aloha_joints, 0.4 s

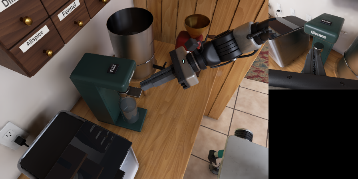R joints 46 28 36 113 91 29 -131, 650 6 279, 74 48 -47, 54 -84 0, 3. Torso joints 286. Camera 467 317 759, 35 -47 -81, -88 -46 -12
[0.798, 0.482, 0.628, 1.969, 1.591, 0.502, -2.290, 0.02, 0.286]

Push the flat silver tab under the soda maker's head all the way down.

[0.943, 0.288, 0.585, 2.092, 1.478, 0.691, -2.181, 0.65, 0.286]
